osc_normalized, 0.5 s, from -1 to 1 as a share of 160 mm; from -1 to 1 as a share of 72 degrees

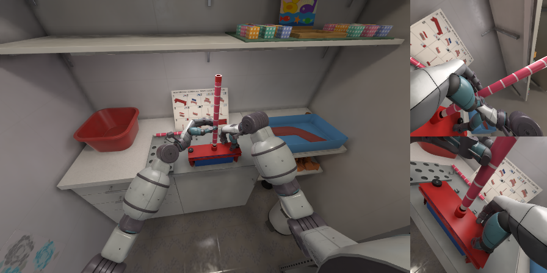R 642 -215 992, 0 0 -100, 92 40 0, 44, tips 21 26 153, 30 90 154, 6 91 154. L 639 -122 1143, 0 -100 9, -100 0 1, 17, tips 21 -39 153, 29 -75 154, 6 -76 154. Base. Head -8 42. Camera 114 -11 1551, 74 -10 -67, -14 -99 0

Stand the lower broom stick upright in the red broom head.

[0.000, 0.000, 0.000, 0.000, 0.000, 0.000, 0.14, 0.006, 0.001, -0.004, 0.001, 0.007, 0.004, 0.000, 0.000, 0.000, 0.003, -0.003, -0.089, 0.000, 0.000, 0.000, 0.96, 0.000, 0.000, 0.000, 0.002, -0.010, 0.006, 0.000, 0.000, 0.000, 0.000, 0.000, 0.000, 0.000, 0.000]
